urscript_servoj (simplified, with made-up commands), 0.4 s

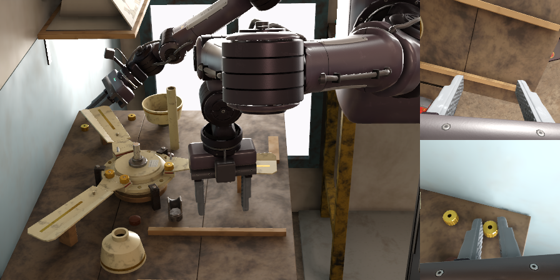R joints 64 46 -107 42 5 23 -91, 719 -413 17, 75 31 -58, 38 -92 0, 19. L joints 112 47 -120 132 -70 2 -88, 346 168 142, 0 -1 -100, -98 -18 0, 67. Torso joints 750. Base. Camera 290 1168 861, 6 -86 -50, -100 -6 -3
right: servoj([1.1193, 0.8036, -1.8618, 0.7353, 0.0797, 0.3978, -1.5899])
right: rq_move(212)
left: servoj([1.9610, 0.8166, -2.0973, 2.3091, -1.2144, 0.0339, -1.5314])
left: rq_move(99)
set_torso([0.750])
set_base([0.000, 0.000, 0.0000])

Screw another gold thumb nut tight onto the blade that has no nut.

right: servoj([1.1752, 0.9549, -1.8863, 0.9684, 0.0647, 0.3165, -1.6234])
right: rq_move(230)
left: servoj([1.9615, 0.8174, -2.0971, 2.3118, -1.2147, 0.0328, -1.5295])
set_base([0.000, 0.000, -0.0002])
